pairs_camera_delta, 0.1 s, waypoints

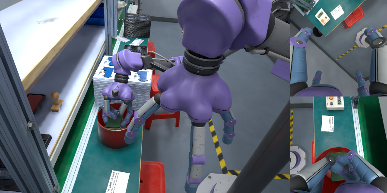R -134 117 862, -18 98 10, -68 -20 71, 0, tips 0 37 114, -21 0 135, 1 54 179, -47 -1 180. L 76 91 447, -8 78 62, -5 -63 78, 195, tips 0 110 179, 110 0 179, 0 -110 179, -110 0 179. Camera 778, 8 -78 -62

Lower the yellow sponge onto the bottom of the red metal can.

R: position x=-5 y=+42 z=+33 rotation rx=+0.0 ry=-0.2 rz=+0.3 thumb thumb_x=+0 thumb_y=-3 thumb_z=+6 index index_x=-6 index_y=+0 index_z=-13 middle middle_x=-1 middle_y=-2 middle_z=+0 ring ring_x=+2 ring_y=+1 ring_z=-1 | L: position x=+0 y=+0 z=+0
